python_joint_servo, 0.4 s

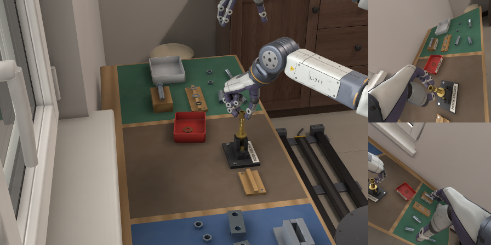R joints 106 37 -73 102 74 -97 61, 559 -132 293, 0 0 -100, 100 0 0, 96, tips 15 -12 123, 21 106 124, 4 106 125, -13 107 122, -28 104 102. L joints 94 40 -86 91 91 -60 4, 614 105 139, 0 0 -100, -67 74 1, 16, tips 15 -32 124, 24 -64 126, 6 -62 125, -10 -41 57, -22 -40 53. Torso joints 575. Camera 910 1275 867, -10 -84 -53, -99 14 -3
right.servo_j([1.846, 0.653, -1.273, 1.782, 1.298, -1.693, 1.069])
right.gripper.move(0.096)
right.move_thumb(0.015, -0.012, 0.123)
right.move_index(0.021, 0.106, 0.124)
right.move_middle(0.004, 0.106, 0.125)
right.move_ring(-0.013, 0.107, 0.122)
right.move_little(-0.028, 0.104, 0.102)
left.servo_j([1.646, 0.696, -1.507, 1.591, 1.585, -1.043, 0.078])
left.gripper.move(0.016)
left.move_thumb(0.015, -0.032, 0.124)
left.move_index(0.024, -0.064, 0.126)
left.move_middle(0.006, -0.062, 0.125)
left.move_ring(-0.010, -0.041, 0.057)
left.move_little(-0.022, -0.040, 0.053)
torso.move(0.575)

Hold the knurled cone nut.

right.servo_j([1.848, 0.652, -1.272, 1.778, 1.300, -1.695, 1.066])
left.servo_j([1.758, 0.606, -1.639, 1.737, 1.148, -1.302, 1.160])
left.gripper.move(0.017)
left.move_thumb(0.015, -0.031, 0.124)
left.move_middle(0.006, -0.063, 0.125)
left.move_ring(-0.010, -0.040, 0.063)
left.move_little(-0.021, -0.039, 0.058)
torso.move(0.574)
